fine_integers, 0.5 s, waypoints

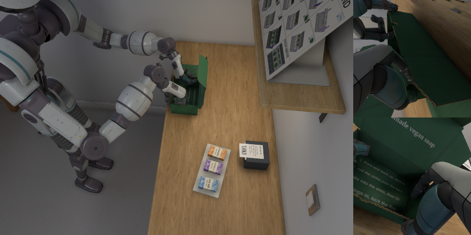R 628 157 929, -5 -3 -100, 99 10 -5, 37, tips 20 18 153, 24 96 155, 9 54 93. L 666 365 908, 75 17 -63, -22 98 1, 0, tips 19 -46 152, 37 -63 153, 4 -63 153. Base. Camera 915 -831 2220, -16 56 -81, 96 28 0
62797,15670,92853,-20917,-23176,841,3735,2023,1763,15329,2368,9649,15469,867,5427,9302,66593,36522,90818,-2377,22459,1304,0,1872,-4628,15243,3709,-6315,15302,441,-6285,15317,0,0,0

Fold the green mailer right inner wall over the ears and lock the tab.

63048,15346,91570,-21205,-22941,1095,3491,2221,2057,15331,1839,9715,15459,789,5427,9276,66821,36449,89247,-2315,22747,1295,0,2514,-8077,13724,2912,-4645,14449,632,-5255,14837,4,-3,-3
